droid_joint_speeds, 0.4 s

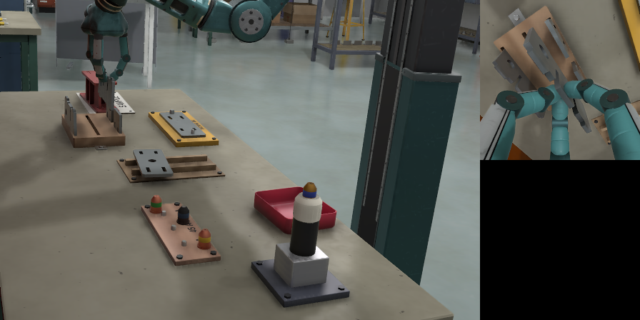R joints -1 29 86 -29 -87 -138, 577 -50 133, 0 -1 -100, -68 74 0, 1, tips 0 -6 151, 12 7 153, -6 3 149. Torso joints 778. Base. Camera 538 1389 461, -18 -93 -33, -98 16 8

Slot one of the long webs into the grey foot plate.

[0.14, -0.57, 0.85, 0.07, -0.25, -0.27, 0.91, 0.000, 0.000, 0.000, 0.000, 0.000, 0.000, 0.000, 0.000, 0.000, 0.000, 0.000, 0.000, 0.000]
